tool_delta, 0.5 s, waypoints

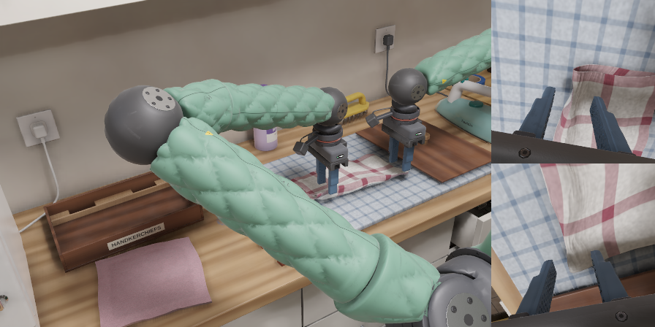R 353 659 1076, 0 100 0, -38 0 92, 42. L 153 659 993, 0 100 0, -38 0 92, 42. Base. Camera 723, -4 51 86, 100 7 0

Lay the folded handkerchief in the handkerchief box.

R501493531500500500500 L500498531500500500500 B500500500
